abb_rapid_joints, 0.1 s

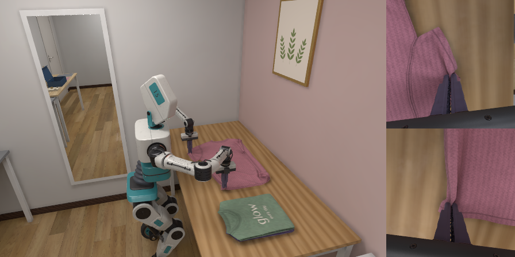R joints 98 52 -104 105 93 -82 -39, 454 -251 30, 0 0 -100, 100 1 0, 3. L joints 103 60 -108 133 90 -81 -18, 331 227 30, 0 1 -100, -100 -1 0, 3. Torso joints 281. Base. Camera -3 -1457 1050, 19 88 -43, 97 -23 -3
T_ROB_R: MoveAbsJ [98.2,52.1,-103.6,104.9,93.0,-81.6,-38.7], vmax, fine, tool0;
T_ROB_R: g_MoveTo 2.9;
T_ROB_L: MoveAbsJ [103.1,60.0,-108.4,132.6,89.9,-80.8,-17.9], vmax, fine, tool0;
T_ROB_L: g_MoveTo 3.3;
Set_torso [281.3];
Set_base [0.0,0.0,0.0];

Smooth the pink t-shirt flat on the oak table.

T_ROB_R: MoveAbsJ [98.3,52.3,-103.6,105.3,93.0,-81.7,-38.5], vmax, fine, tool0;
T_ROB_R: g_MoveTo 2.6;
T_ROB_L: MoveAbsJ [103.2,60.1,-108.4,133.0,89.8,-80.8,-17.7], vmax, fine, tool0;
T_ROB_L: g_MoveTo 2.4;
Set_base [-8.5,0.0,0.0];
